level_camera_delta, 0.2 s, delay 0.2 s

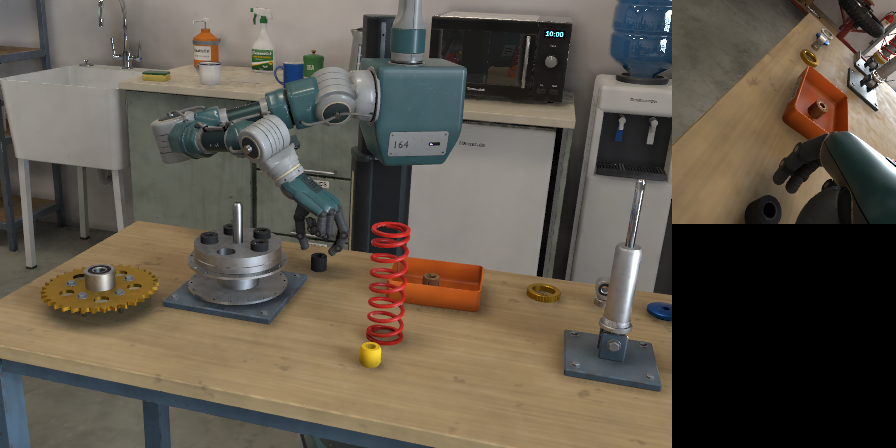R -14 490 1275, 0 100 0, 96 0 -29, 41, tips 15 19 124, 24 74 125, 6 75 125, -10 40 66, -22 39 59. Camera 539, 1 33 94, 100 -3 0

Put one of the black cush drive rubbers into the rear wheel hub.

R499520500500500500486t501512499i499493499m500493499r500500499l501500499
